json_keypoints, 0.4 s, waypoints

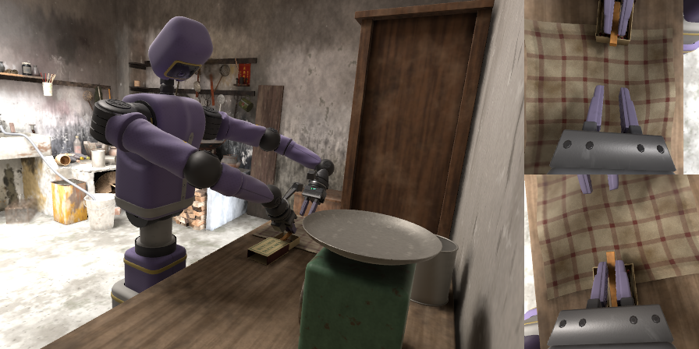R 350 215 48, 8 70 -71, 99 -11 0, 10. L 358 320 73, -7 -61 -79, -99 11 0, 20. Camera 711 -637 396, -48 86 -20, 87 49 6
{"right": {"points": [340.6, 130.9, 133.1, 334.8, 217.0, 48.4, 364.6, 213.8, 48.5]}, "left": {"points": [366.7, 393.4, 167.7, 338.6, 322.4, 72.9, 378.3, 317.9, 73.0]}}

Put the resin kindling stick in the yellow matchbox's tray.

{"right": {"points": [338.5, 117.1, 131.8, 333.4, 198.4, 42.6, 361.3, 195.4, 42.7]}}
